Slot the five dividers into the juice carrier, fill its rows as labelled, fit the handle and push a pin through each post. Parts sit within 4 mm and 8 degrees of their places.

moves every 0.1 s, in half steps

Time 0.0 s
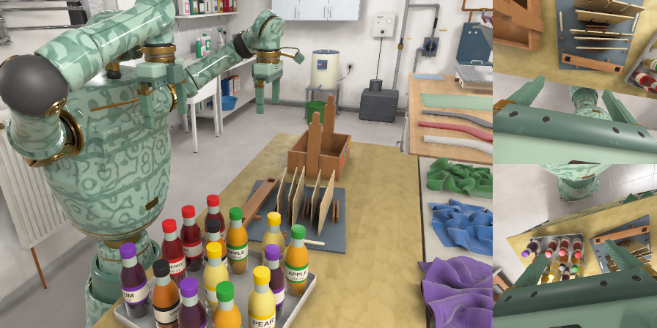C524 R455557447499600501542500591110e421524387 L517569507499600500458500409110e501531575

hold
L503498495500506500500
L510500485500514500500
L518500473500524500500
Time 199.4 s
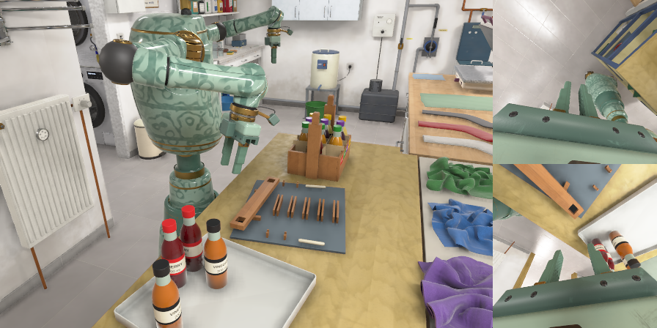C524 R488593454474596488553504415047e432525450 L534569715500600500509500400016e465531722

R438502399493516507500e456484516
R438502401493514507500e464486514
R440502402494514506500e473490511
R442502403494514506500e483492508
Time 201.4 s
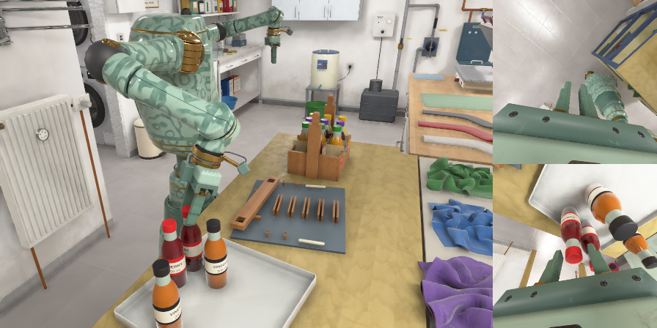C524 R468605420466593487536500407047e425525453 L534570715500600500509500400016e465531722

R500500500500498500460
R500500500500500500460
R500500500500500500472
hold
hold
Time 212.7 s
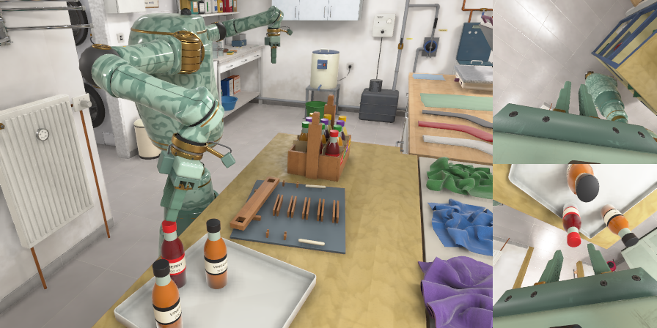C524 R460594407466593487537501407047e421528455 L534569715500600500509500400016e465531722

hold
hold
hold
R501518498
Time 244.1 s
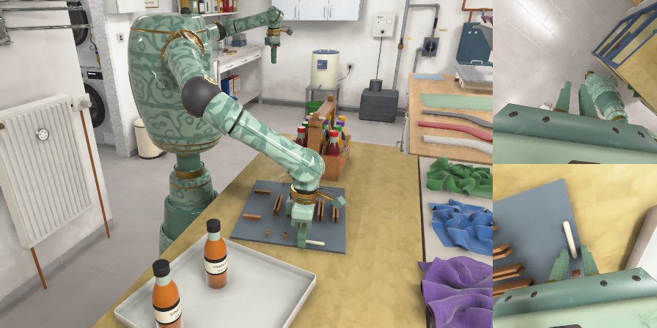C524 R536639441500600501472501404024e476545452 L534570715500600500509500400016e464530722

hold
hold
hold
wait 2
R500478500
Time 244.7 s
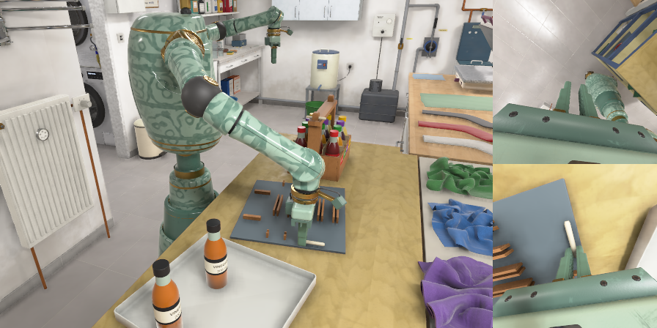C524 R536639441500600501472501404008e476545452 L534570715500600500509500400016e464530722

R501452503
R498426521
R497418544502502501500
R496432572
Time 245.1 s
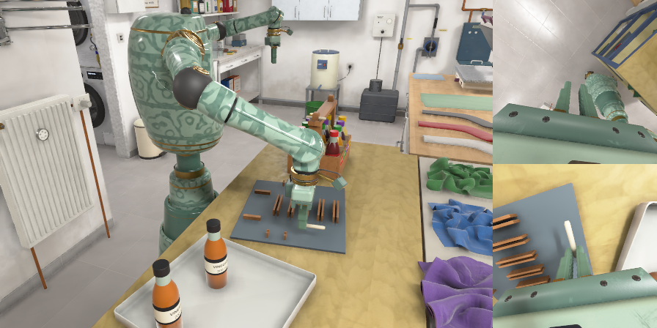C524 R536626445501600501472501404008e471539449 L534570715500600500509500400016e464530722

R496454596502502501500
R496468608500502500500
R496470610500504500500
R494470609
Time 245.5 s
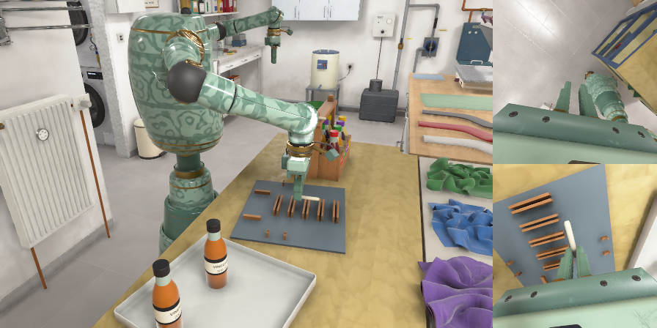C524 R535618465500600500470501405008e469536449 L534570715499600500509500400016e464530722

R493472611502502501500
R496472610502502501500
R496472608
R494470609502502501500e543518514
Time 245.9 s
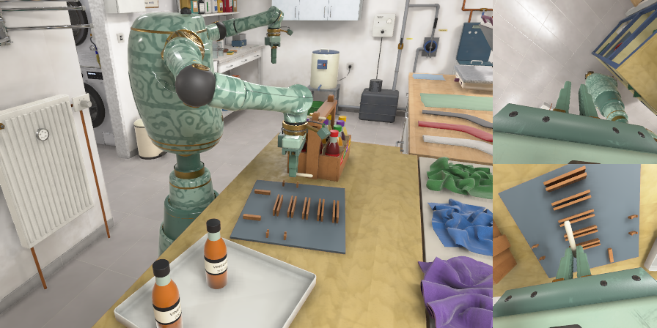C524 R534612488500600501469500405008e474539450 L534570715499600500509500400016e464530722

R494470609e551516517
R496470610500502500500
R494472609500502500500
R494470609503502499500
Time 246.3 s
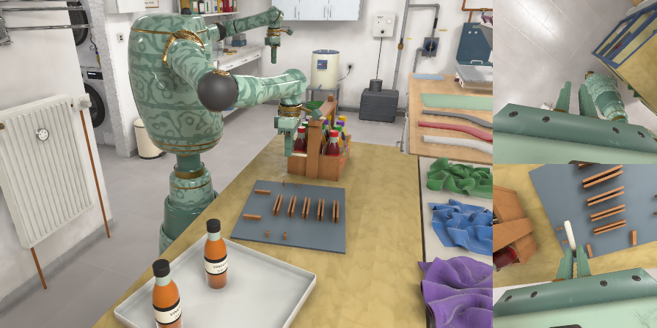C524 R532606511500600500467500405008e486543455 L534570715499600500509500400016e464531722

R494470609503502499500
R494470609
R494472609500502500500
R494472609
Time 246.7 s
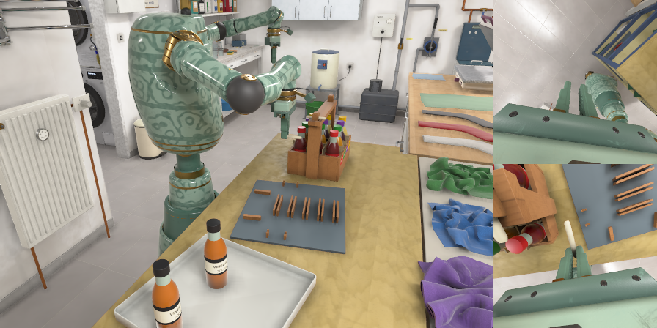C524 R531600533500600501466500406008e503548466 L534570715499600500509500400016e464531722

R494470609502502501500
R493470608502502501500
R493470608
R494472609500502500500
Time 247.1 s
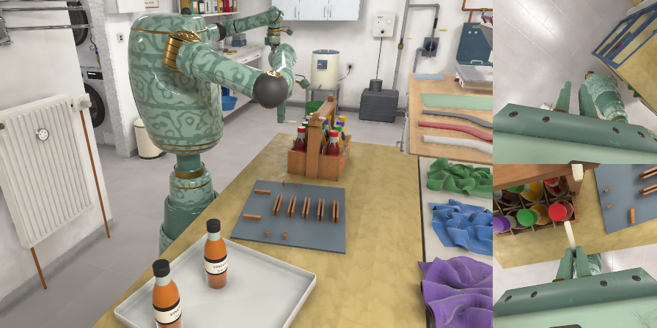C524 R530594556499600500465500406008e518549485 L534570715499600500509500400016e464531722

R497470609
R503472608503502499500
R512472604503502499500
R534476597503504499500
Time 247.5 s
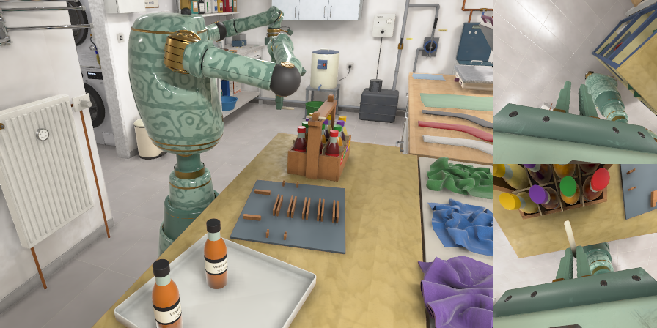C524 R531588578499600500464500407008e529547507 L534570715499600500509500400016e464531722

R558482587
R580490568500502500500
R597496553
R604498543501502498500
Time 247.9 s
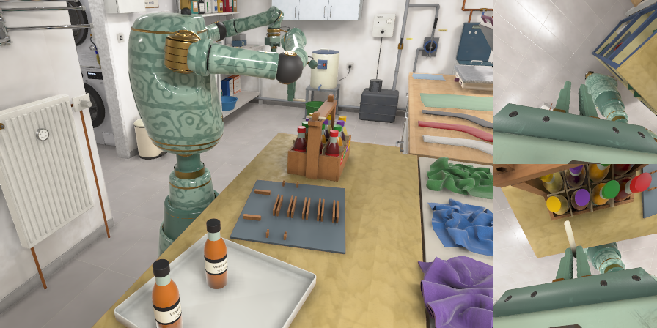C524 R545585594498600500462499408008e532541524 L534570715500600500509500400016e464531722

R601500536
R582500525
R558500517501502498500
R532500507
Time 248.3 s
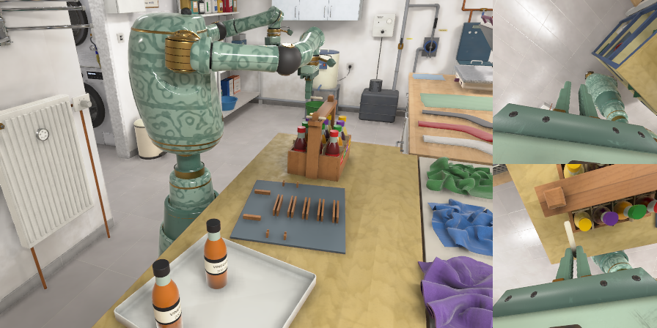C524 R562585601498600501461500408008e532538535 L534570715499600500509500400016e464531722

R513500499
hold
hold
hold
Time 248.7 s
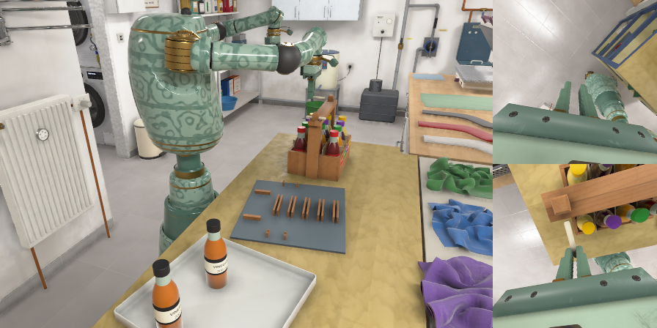C524 R563585601498600501460500408008e531538536 L534570715500600500509500400016e464531722

hold
R502500497
R506500494
R509502494
R511502495
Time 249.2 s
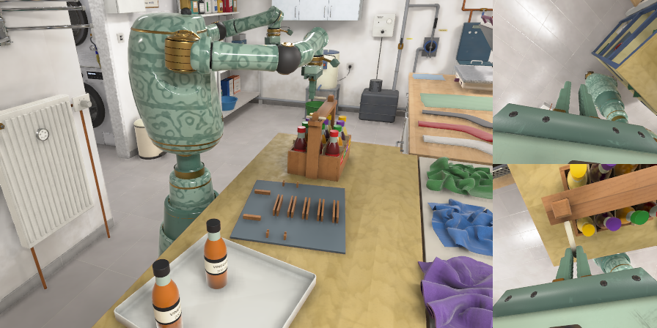C524 R565586600498600501460500408008e531538536 L534570715499600500509500400016e464531722

R511502495
R509502494
R508500496
R511500495
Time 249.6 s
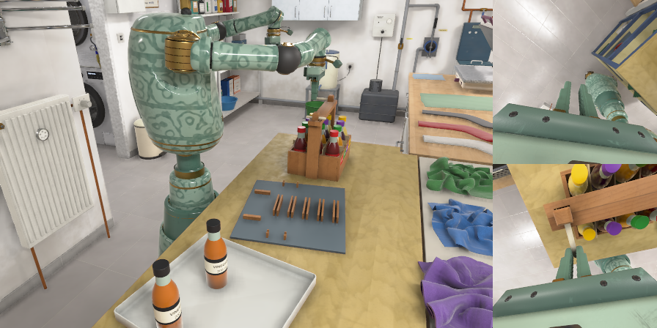C524 R567586599498600501461500408008e531537536 L534570715499600500509500400016e464531722

R511498495
R509500494
R509500494
R512500493
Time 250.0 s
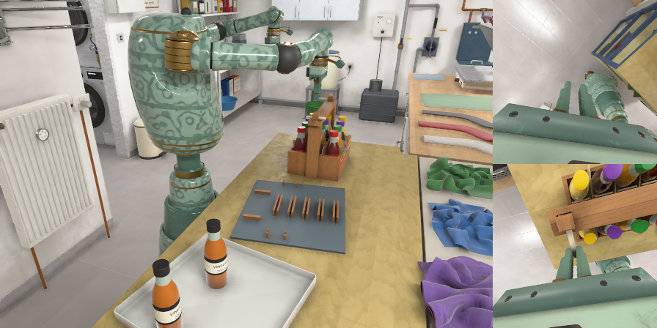C524 R569586598498600501461500408008e531537536 L534570715499600500509500400016e464531722

R512498493
R511498495
R509500494
R509500494
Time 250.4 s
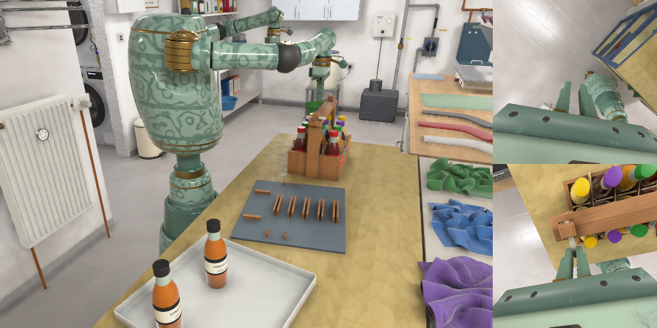C524 R571586597498600501460500408008e531537537 L534570715499600500509500400016e464531722

R511500495
R511498495
R509498494
R509498494
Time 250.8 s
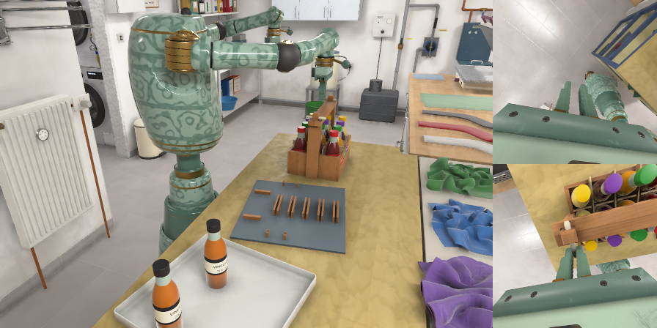C524 R574586596498600501460500408008e531536538 L534570715499600500509500400016e464531722

R512500493
R512500493
R509500494
R505498496498500499500
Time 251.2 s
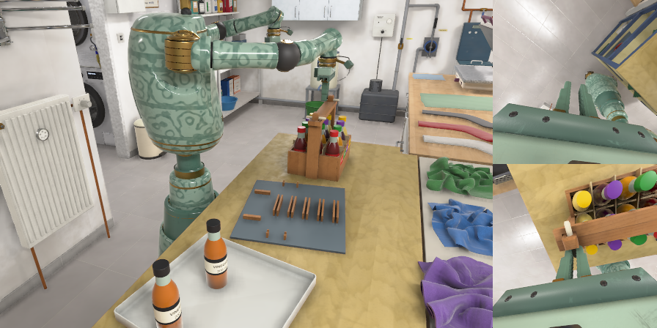C524 R576586595498600501461501408008e531536538 L534570715500600500509500400016e464531722

hold
hold
R498500499500500500516
hold
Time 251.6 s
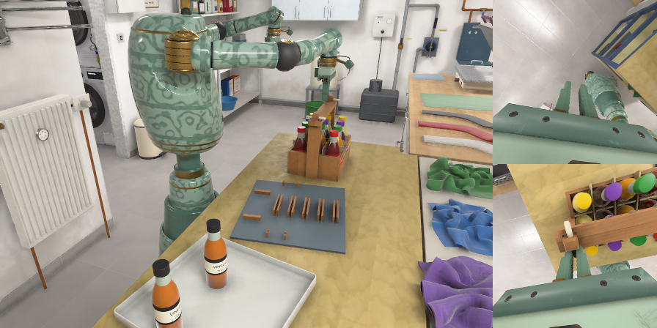C524 R576586595499600501461500408008e531536539 L534570715499600500509500400016e464531722

hold
hold
hold
R500488500
R500470500
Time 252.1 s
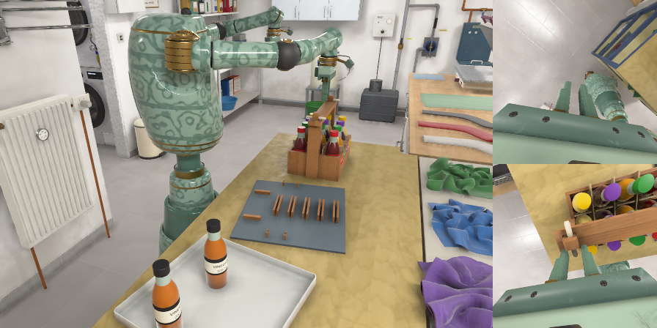C524 R577585595499600501460500408024e531535539 L534570715499600500509500400016e464531722

R497446498
R492426494
R487416484e502460479
R478416471e503460463
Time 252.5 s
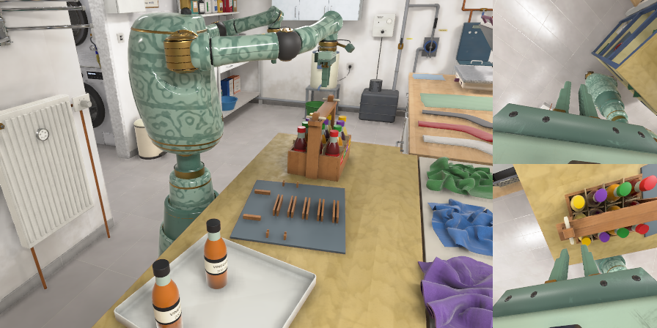C524 R575570593499600501461500408024e532527537 L534570715500600500509500400016e464531722

R466432458
R456454447500500500536
R456476447
R466490458
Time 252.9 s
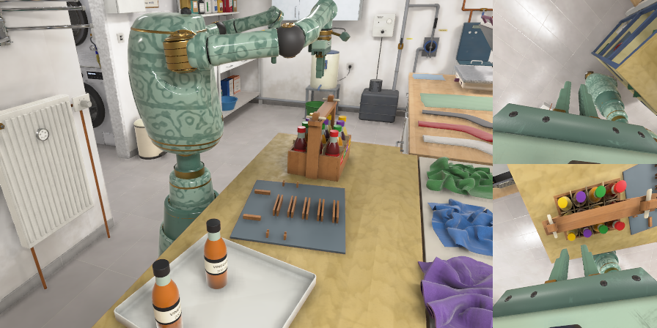C524 R567561583500600501461501408024e532523523 L534570715499600500509500400016e464530722

R479498477
R491500492
R497500498
hold
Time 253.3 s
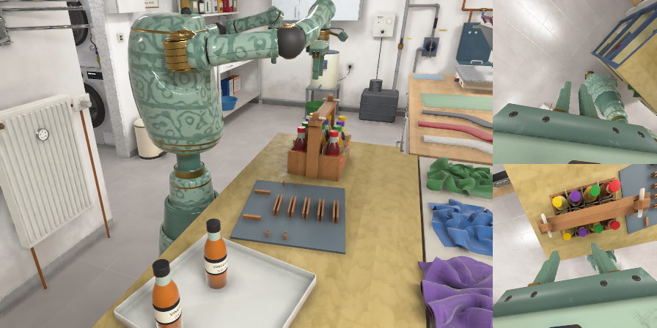C524 R565561581499600501461500408060e532523519 L534570715499600500509500400016e464530722

hold
hold
hold
hold
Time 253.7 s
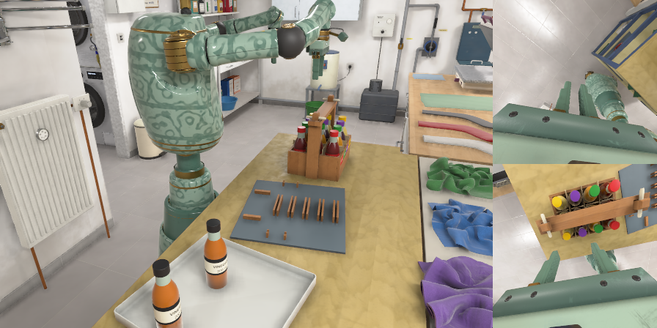C524 R565561581499600500461500408060e532523519 L534570715499600500509500400016e464530722

hold
hold
hold
hold
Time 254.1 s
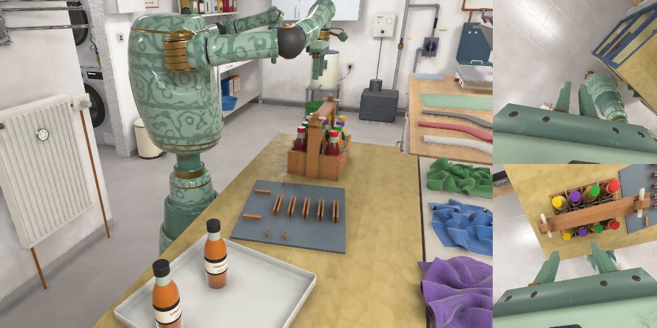C524 R565561581499600500461500408060e532523519 L534570715499600500509500400016e464530722

done
